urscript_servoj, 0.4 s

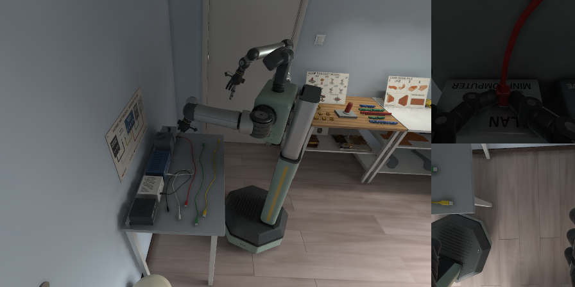R joints -9 119 33 141 -64 21 -133, 411 -277 310, 30 13 -95, 43 -91 0, 126, tips 0 -75 145, 23 74 147, 0 74 147, -23 74 147. L joints 90 11 -110 78 -67 -21 84, 656 64 52, 41 11 -90, -28 96 -1, 8, tips 0 14 144, 23 -77 146, 0 -12 146, -23 -77 145. Torso joints 675. Base. Camera -70 1124 1016, 29 -72 -63, -91 -41 5
servoj([-0.1494, 2.0710, 0.5766, 2.4545, -1.1214, 0.3730, -2.3282]) # right
rq_move(0) # right
set_thumb([0.000, -0.075, 0.145]) # right
set_index([0.023, 0.074, 0.147]) # right
set_middle([0.000, 0.074, 0.147]) # right
set_ring([-0.023, 0.074, 0.147]) # right
servoj([1.5785, 0.1903, -1.9208, 1.3687, -1.1739, -0.3647, 1.4656]) # left
rq_move(240) # left
set_thumb([0.000, 0.014, 0.144]) # left
set_index([0.023, -0.077, 0.146]) # left
set_middle([0.000, -0.012, 0.146]) # left
set_ring([-0.023, -0.077, 0.145]) # left
set_torso([0.675])
set_base([0.000, 0.000, 0.0000])

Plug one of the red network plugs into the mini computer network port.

servoj([-0.1617, 2.0798, 0.5774, 2.4456, -1.1140, 0.3707, -2.3300]) # right
servoj([1.5720, 0.1932, -1.9272, 1.3020, -1.1318, -0.3429, 1.3892]) # left
rq_move(255) # left
set_thumb([0.000, -0.018, 0.124]) # left
set_middle([0.000, 0.034, 0.110]) # left
set_base([0.000, 0.000, -0.0001])
